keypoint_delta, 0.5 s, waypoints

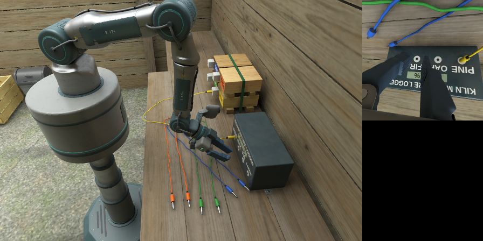R 165 735 659, 77 63 -11, 25 -14 96, 25. Camera 810, -3 65 76, 100 4 0

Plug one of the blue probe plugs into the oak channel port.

R505522428453480412492481390
